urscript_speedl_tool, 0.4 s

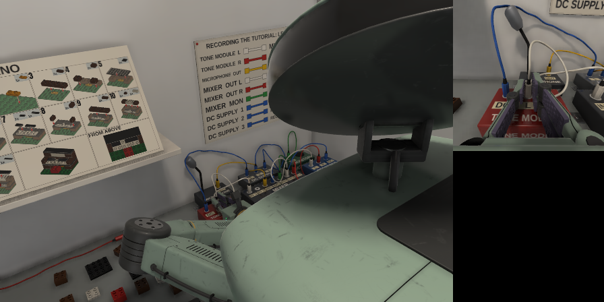R -75 637 937, -53 11 84, 84 -2 54, 13. Base. Camera 706, -3 43 90, 100 8 0

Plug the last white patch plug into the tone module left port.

speedl(in_tool([0.004, -0.001, 0.000, 0.00, -0.01, 0.00]), a=5)
rq_move(196)
set_base([0.000, 0.000, 0.000])
